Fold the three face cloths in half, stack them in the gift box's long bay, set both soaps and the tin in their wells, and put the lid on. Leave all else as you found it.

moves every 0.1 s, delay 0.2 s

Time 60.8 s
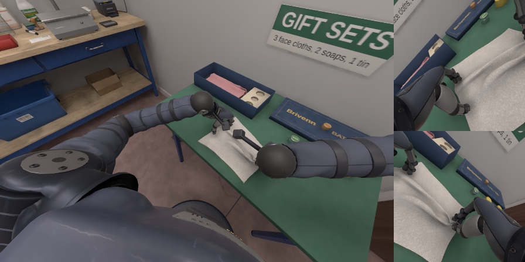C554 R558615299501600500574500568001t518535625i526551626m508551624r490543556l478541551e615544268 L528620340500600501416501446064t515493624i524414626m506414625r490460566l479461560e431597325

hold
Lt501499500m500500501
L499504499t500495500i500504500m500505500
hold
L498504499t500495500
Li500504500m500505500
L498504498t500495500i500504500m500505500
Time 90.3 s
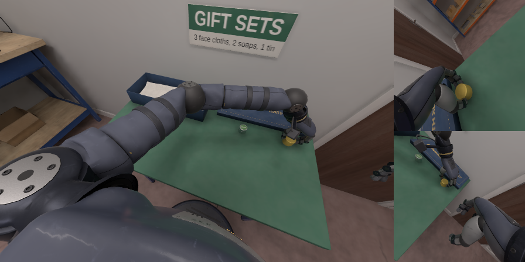C554 R616585266498600495516506599060t515509624i524584626m506584625r490541566l479539560e622561169 L598616324505598517405500531035t515479624i524429625m506430625r490460560l479460554e494566328

L492453507e492465508
Re500501500 L484460513r500499499l500499499e485475510
L472475521e473488515
L462489529
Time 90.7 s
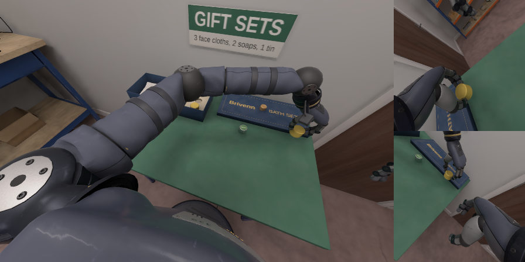C554 R616585266499600495516506599060t515509624i524584626m506584625r490541566l479539560e622560169 L597598325505598517405500532035t515479624i524429625m506430625r490459557l478459552e493553331

L456499532r500499499
L457499532
L457500532
L457500531
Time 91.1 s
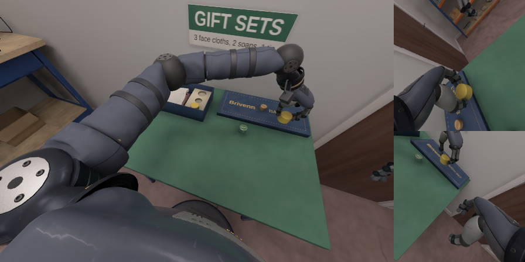C554 R616586266498600495516506599060t515509624i524584626m506584625r490541566l479539560e622561169 L582592336506598517405500531035t515479624i524429625m506430625r490458556l478459551e479552337

L457500531
L457499532
L457500532
L457499532
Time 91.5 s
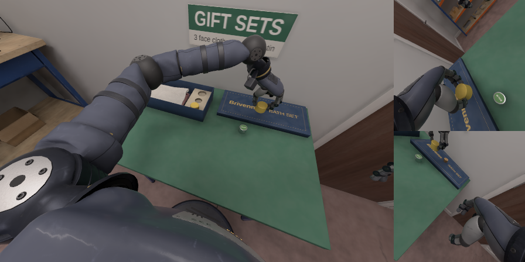C554 R616586266498600495516506599060t515509624i524584626m506584625r490541566l479539560e622561169 L563591350505598517405500531035t515479624i524429625m506430625r490458556l478459551e461555342

L457500532e467502499
L457500531e469500498
L457499531e472501497
L457499532e476500497
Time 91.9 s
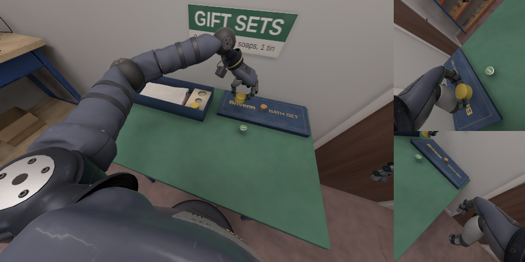C554 R616585266498600495516506599060t515509624i524584626m506584625r490541566l479539560e622561169 L545591364506598517405500532035t515479624i524429625m506430625r490458556l478459551e446557342

L457499532
L457500532
L457500532
L459502530
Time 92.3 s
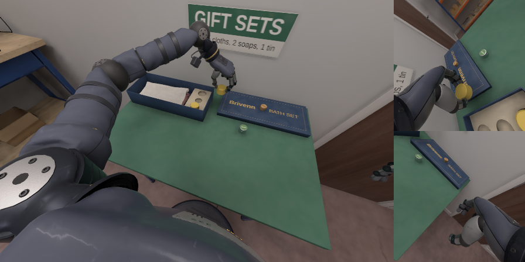C554 R616585266498600495516506599060t515509624i524584626m506584625r490541566l479539560e622561169 L526591378505598517405500532035t515479624i524429625m506430625r490458556l478459551e435557341

L467511524
L477520517e494505498
L488523509e496506498
L495520503
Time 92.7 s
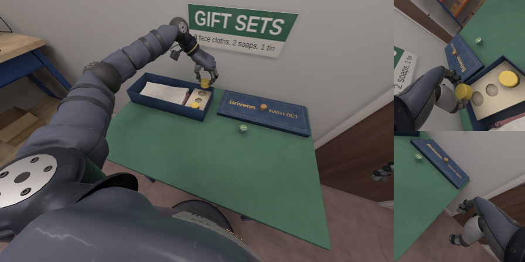C554 R616585266499600495516506599060t515509624i524584626m506584625r490541566l479539560e622561169 L509593390506598517405500531035t515479624i524429625m506430625r490458556l478459551e429558339

L499511500
L500503500
Lt503479495
hold
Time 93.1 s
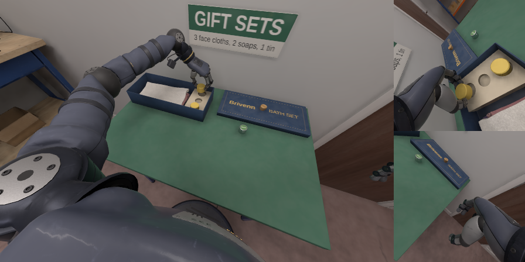C554 R616586266498600495516506599060t515509624i524584626m506584625r490541566l479539560e622561169 L506601392505599516405500532035t515479624i524429625m506430625r490458556l478459551e428561338

hold
hold
hold
L501499500
